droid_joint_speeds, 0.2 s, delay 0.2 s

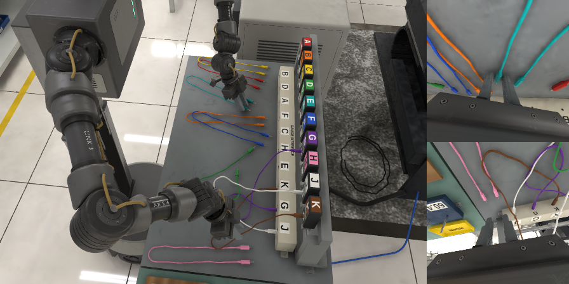R joints 73 68 -108 109 -32 -33 116, 507 -435 137, 50 0 -87, 0 100 0, 22. L joints 66 31 -123 99 -15 -41 109, 495 169 18, 45 -22 -87, 44 90 0, 22. Torso joints 929. Base. Camera 473 -879 1178, -6 59 -81, 99 11 1

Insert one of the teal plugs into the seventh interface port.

[0.00, 0.00, 0.00, 0.00, 0.00, 0.00, 0.00, 0.80, 0.00, 0.00, 0.00, 0.00, 0.00, 0.00, 0.00, 1.00, 0.000, 0.000, 0.000, 0.00]
